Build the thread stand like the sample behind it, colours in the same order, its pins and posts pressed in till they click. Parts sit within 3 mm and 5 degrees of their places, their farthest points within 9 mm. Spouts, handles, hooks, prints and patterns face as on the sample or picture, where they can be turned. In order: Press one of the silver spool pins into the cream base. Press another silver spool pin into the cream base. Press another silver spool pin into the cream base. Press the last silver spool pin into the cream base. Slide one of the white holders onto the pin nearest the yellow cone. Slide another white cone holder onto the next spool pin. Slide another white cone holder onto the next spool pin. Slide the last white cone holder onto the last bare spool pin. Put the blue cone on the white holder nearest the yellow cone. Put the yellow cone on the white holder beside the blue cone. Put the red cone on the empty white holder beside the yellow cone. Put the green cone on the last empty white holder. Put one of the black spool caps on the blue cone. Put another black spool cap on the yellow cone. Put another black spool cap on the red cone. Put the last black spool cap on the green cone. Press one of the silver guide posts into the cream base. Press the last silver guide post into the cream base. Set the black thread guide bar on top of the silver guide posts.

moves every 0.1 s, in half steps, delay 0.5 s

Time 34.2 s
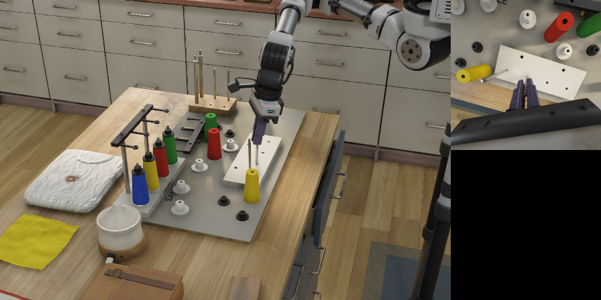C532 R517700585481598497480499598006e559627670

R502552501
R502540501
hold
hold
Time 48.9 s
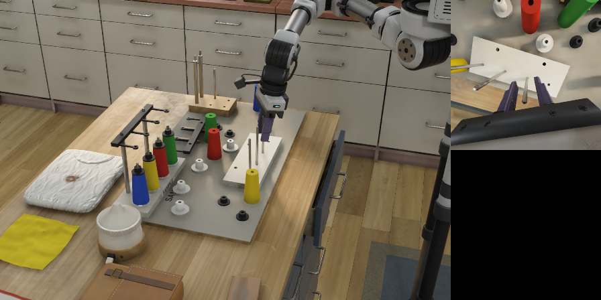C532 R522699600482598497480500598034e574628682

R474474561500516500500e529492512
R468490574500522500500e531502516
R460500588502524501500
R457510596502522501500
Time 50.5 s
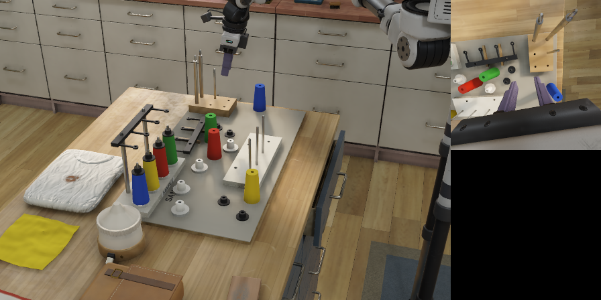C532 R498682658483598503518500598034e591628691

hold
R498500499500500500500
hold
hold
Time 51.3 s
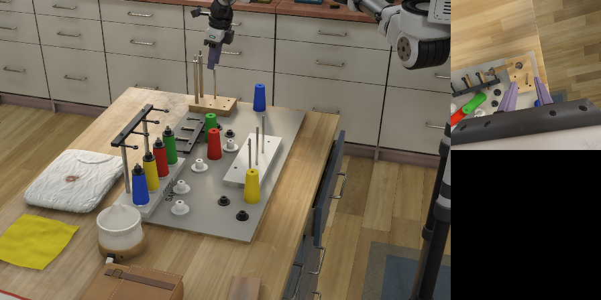C532 R489686679483598506532500595034e588631690

R500542500
R500526500
R500512500
hold
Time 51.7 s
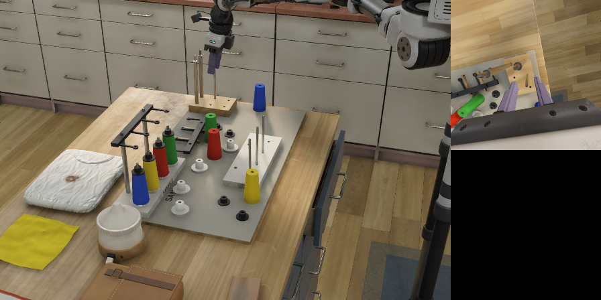C532 R489692679483598506532500595034e588633690

hold
R500500500500500500466
hold
hold
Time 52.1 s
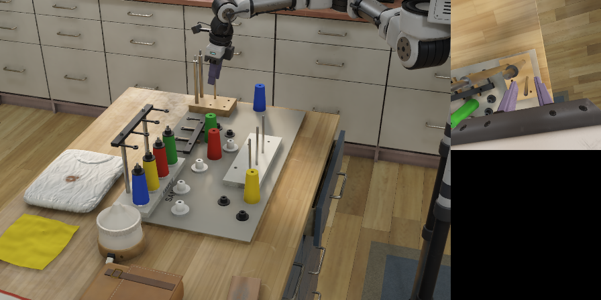C532 R489700679483598506532500595034e588637691

hold
hold
hold
hold
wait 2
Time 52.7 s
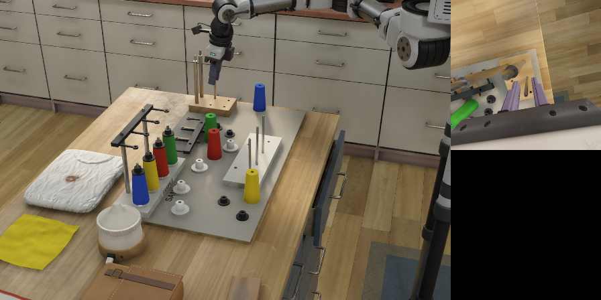C532 R489700679483598506532500595018e588637691

hold
R500484500
R501466498
R505440494
R510426487
R515440477500496500500
R522466469500494500500
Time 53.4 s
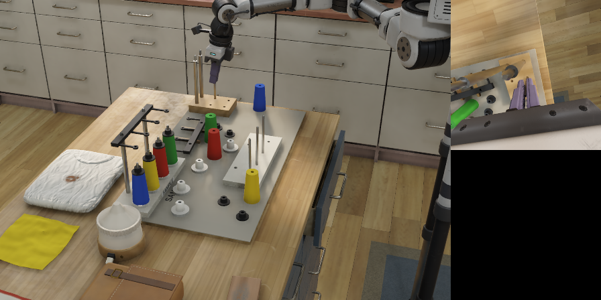C532 R489699679483598506532500595005e588637691

R533490450498488499500e520498507
R545500431498480499500
R553508417500478500500
R557510413500478500500
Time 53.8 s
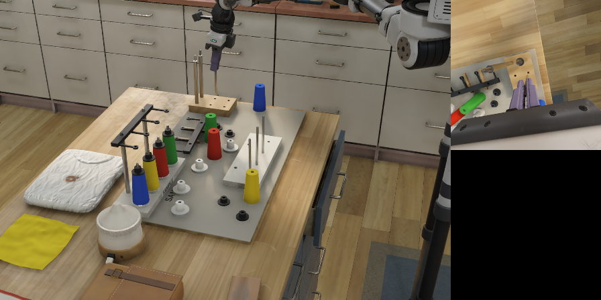C532 R491687677483598506531500595005e589632691

R559510409498478499500
R559510409498478499500
R559512409500478500500
R559512409500478500500
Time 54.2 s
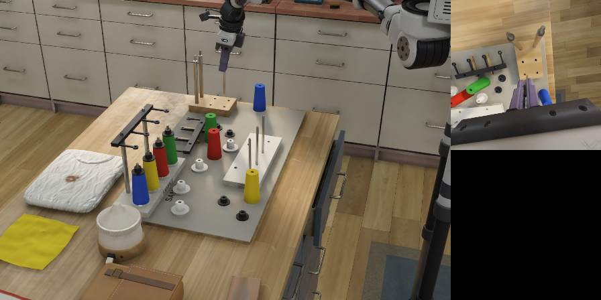C532 R498685665483598504521500598005e593630692

R558512411498478499500
R558510411498480499500
R557510413498480499500
R555510419500480500500e476504492
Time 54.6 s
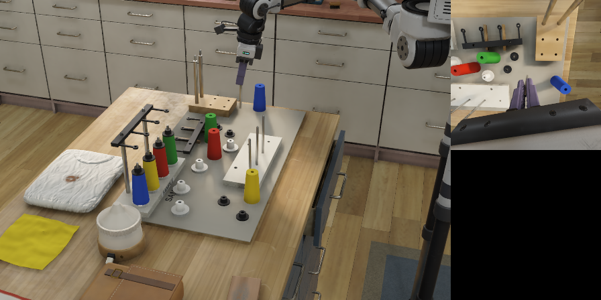C532 R510687646482598501505499600005e597629693

R543508437501484498500
R527504458498490499500
R513502480498496499500
hold
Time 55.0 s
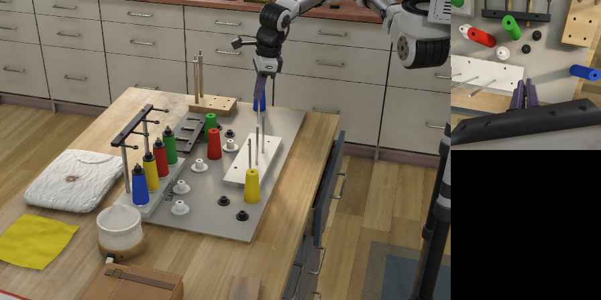C532 R524690625482598498488499599005e595628692

hold
hold
R491506498
R484512498
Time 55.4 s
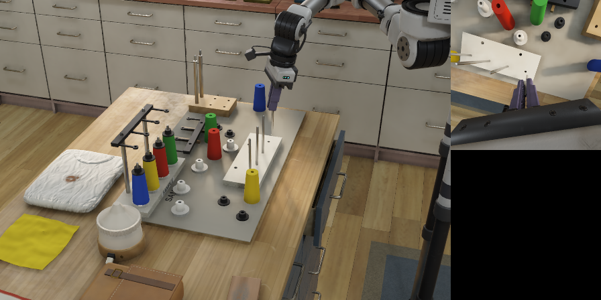C532 R530691616482598497480499598005e592629691

R484514498
R491514498
R496512499
R498512499
R500510500
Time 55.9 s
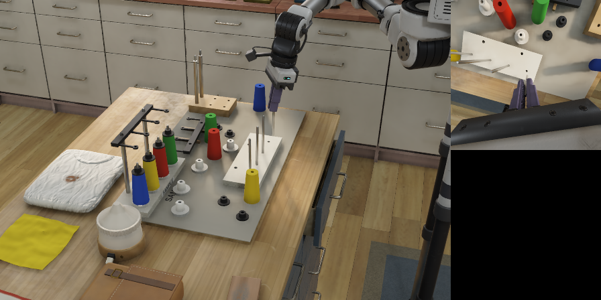C532 R529692615483598497480499598005e591629691

R500510500
R500510500
R500510500
hold
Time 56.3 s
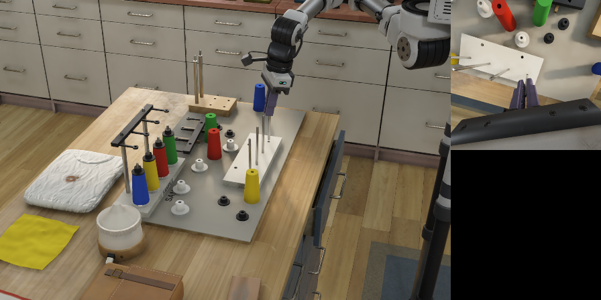C532 R527695615483598497480499598005e589631690

hold
hold
R500514500
R497526500
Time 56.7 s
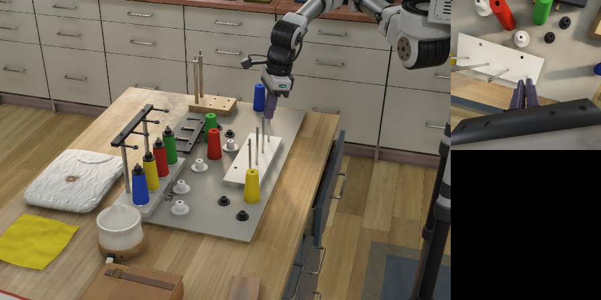C532 R527697615483598497480499598005e588632690

R497534500500498500500
R497542500
R497556500
R499568502
R500566503
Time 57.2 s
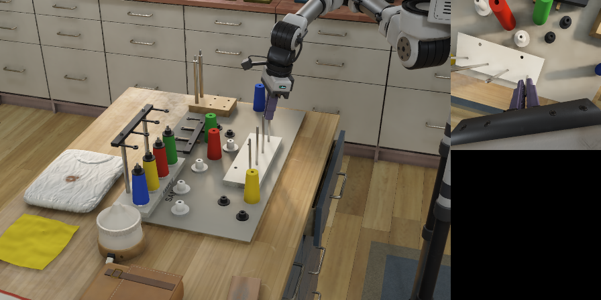C532 R527698615482598497480500598005e588632690

R502566501
R503564502
R502560501
R502550501
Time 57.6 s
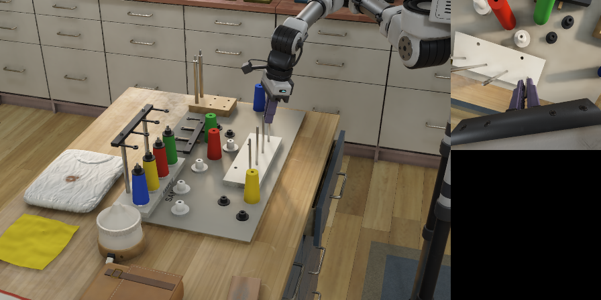C532 R526701615481598497479499598006e587635690

R502540501
hold
hold
R502528501
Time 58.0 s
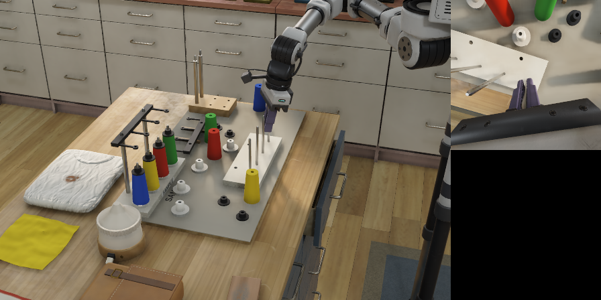C532 R526708615481598497479499598006e587638690

R503516502
R504506501
R504498501
R504496501
hold
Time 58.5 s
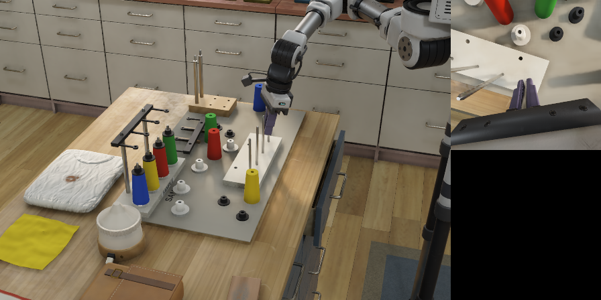C532 R526709615481598497479499598005e587638690

hold
R504496501501500498528
hold
hold
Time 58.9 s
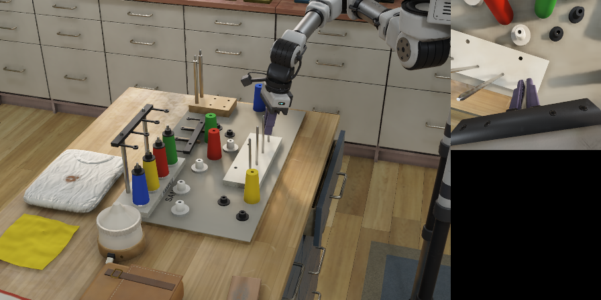C532 R526709615481598497479500598005e587638691

hold
hold
hold
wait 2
R500484500
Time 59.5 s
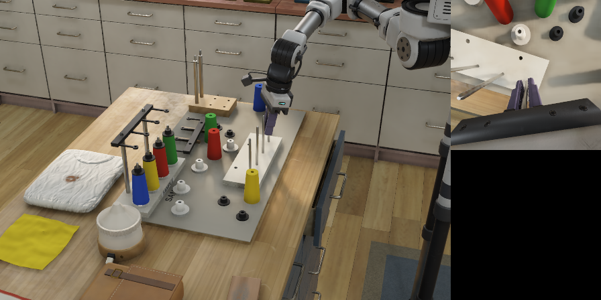C532 R527708615482598497479499598025e587637691

R500466500
R500436500
R497412498
R490400487
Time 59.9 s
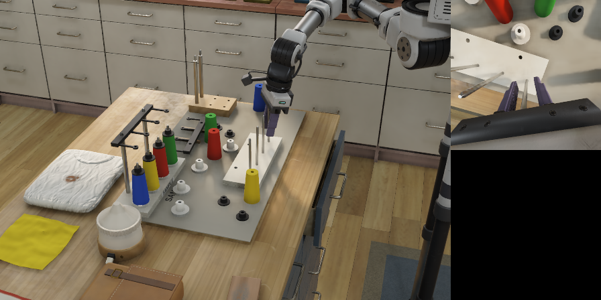C532 R527708615482598497479499598033e587637690

R481404475
R472424464
R466448456500502500511
R464472452500508503500
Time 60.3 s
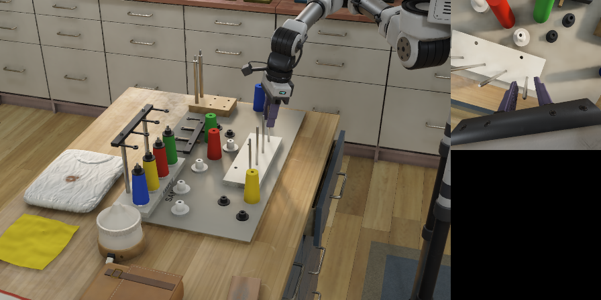C532 R527696615482598497479499598033e588631690

R461490452501516508500
R452508441501520511500e436492456
R442520428500522513500
R436532418499520512500
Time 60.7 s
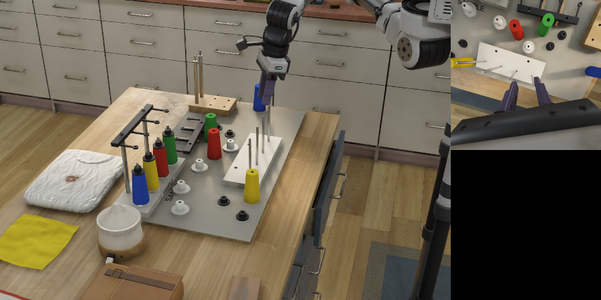C532 R522679608482598497480499598033e581622685

R438538420500518510500
R440540421500516510500
R438540420501516511500
R438542420501516511500
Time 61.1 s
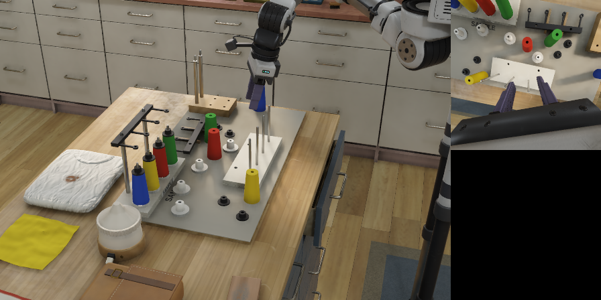C532 R512680595476597500493498600044e568619675

R438542420500516510500
R440542421500516510500
R440540421500514510500
R438540420499514512500
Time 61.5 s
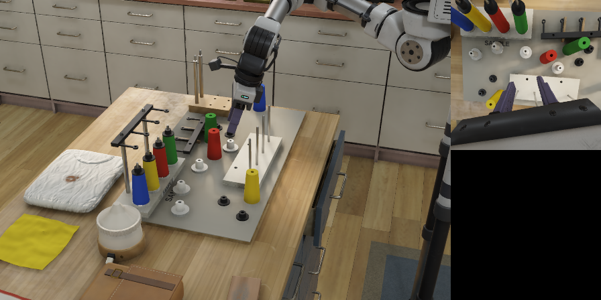C532 R500687581470595504504498600044e555621663

R437540421499516512500
R440540424501516511500
R445538427500514510500
R457528444500510507500
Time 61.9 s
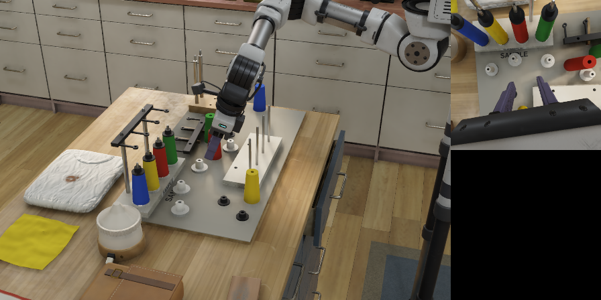C532 R486696562464593508517498598044e540627639

R471518465501508506500
R485510483
hold
hold
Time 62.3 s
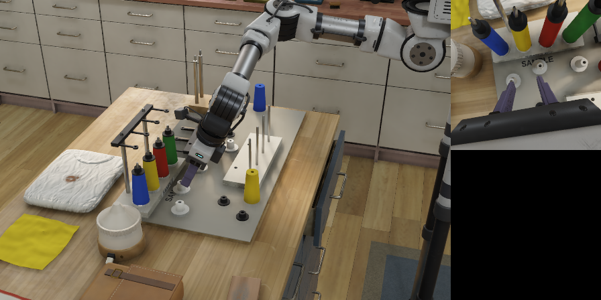C532 R475703548459590513527499596044e535632624

hold
R500514500
R500530500
R502540501
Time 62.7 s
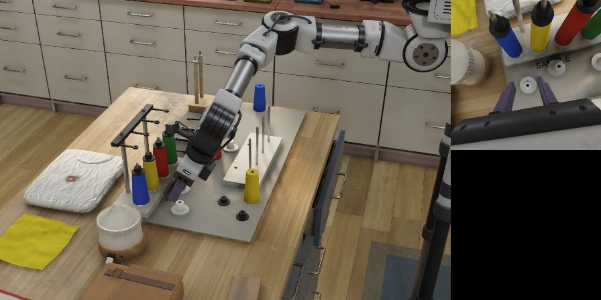C532 R469707541457589515532499595044e533637612

R502540501
R500532500
R500520500
R500510500
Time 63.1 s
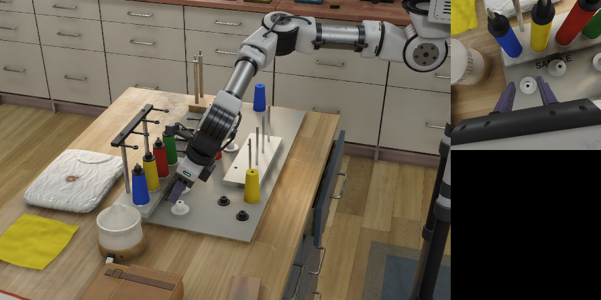C532 R469710541457589515532500595044e533638612

hold
hold
R502500501500500500472
hold
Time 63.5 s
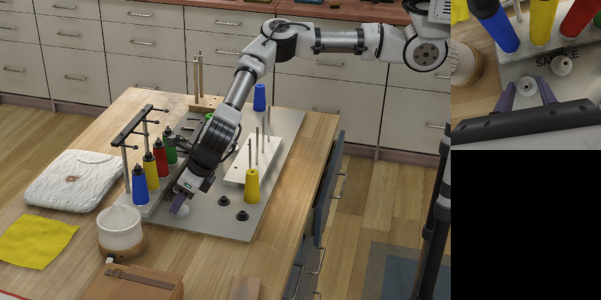C532 R469716541457589515532500595044e532642611

R500500500
hold
hold
hold
hold
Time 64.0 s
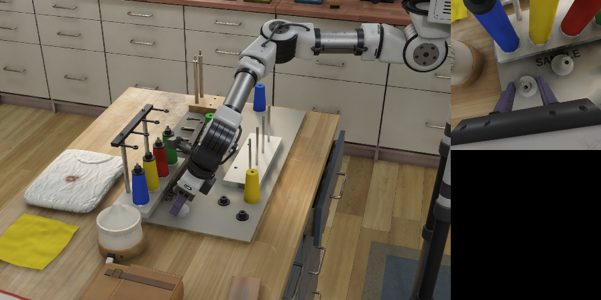C532 R470717541457589515532500595044e532642611

R500500500500500500495
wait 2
R500486500
R503466502
R514440508
R528422516
R549422528
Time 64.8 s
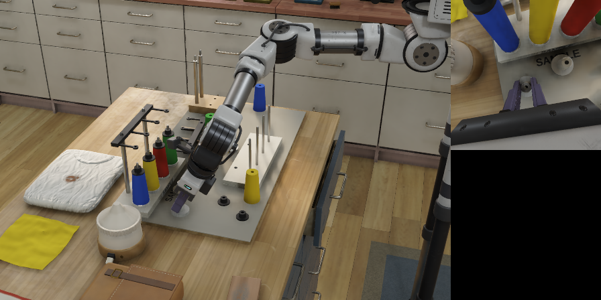C532 R469717541457589515532500595021e532642611

R565432537
R576442543
R579446545
R580448546
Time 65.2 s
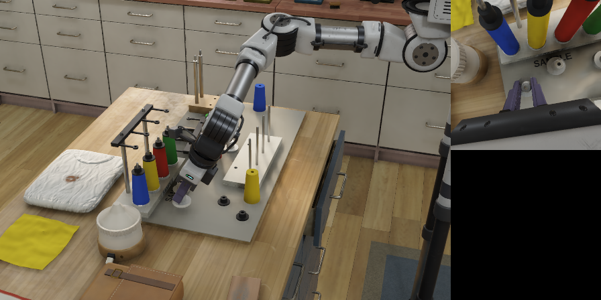C532 R471708542457589515532500595021e533638613

R580448546
R580448546
R580448546
R580450546
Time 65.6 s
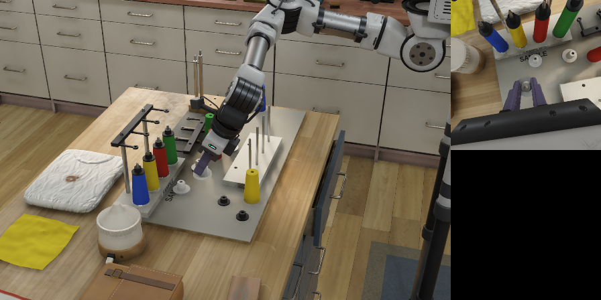C532 R485694550456589514532500595021e535628625

R578454542e524500554
R566476536e515520547
R551502529
R529522518
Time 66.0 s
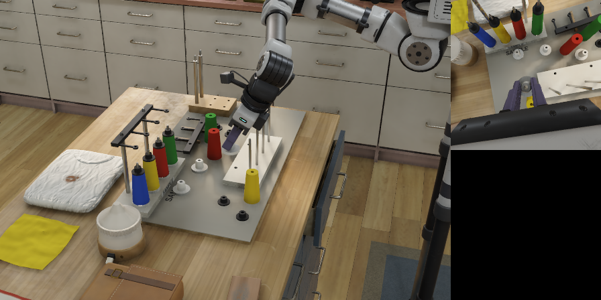C532 R502683559456589514531500595021e541619637

R512530507
R502522501
hold
hold
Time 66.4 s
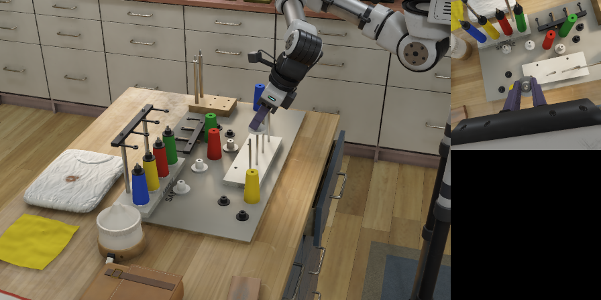C532 R517676567456589514531500595021e547617648

hold
R489500501
R476500505
R468502508
